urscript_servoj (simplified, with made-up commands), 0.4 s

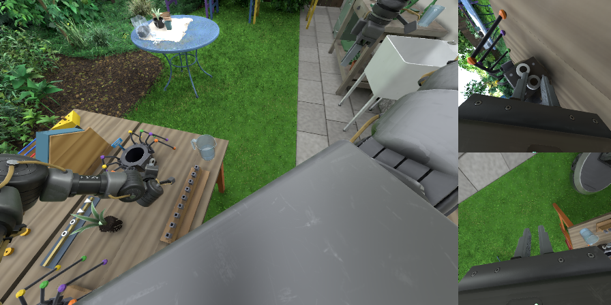R joints -15 129 -16 76 -56 48 -119, 395 -704 426, 12 7 -99, -54 84 0, 16. L joints 79 8 -141 96 -21 -73 -148, 586 121 58, 85 -2 -53, -41 62 -67, 27. Torso joints 835. Base. Camera 110 -36 717, 46 -28 -84, -51 -86 0
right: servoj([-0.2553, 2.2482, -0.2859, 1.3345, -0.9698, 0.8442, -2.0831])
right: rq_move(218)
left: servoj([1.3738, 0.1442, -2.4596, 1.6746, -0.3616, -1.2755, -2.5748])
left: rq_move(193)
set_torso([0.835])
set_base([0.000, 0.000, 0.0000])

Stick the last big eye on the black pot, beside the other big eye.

right: servoj([-0.2589, 2.2491, -0.2835, 1.3332, -0.9692, 0.8451, -2.0818])
left: servoj([1.3898, 0.1390, -2.4902, 1.6557, -0.3386, -1.2440, -2.5686])
left: rq_move(210)
set_base([0.000, 0.000, -0.0003])
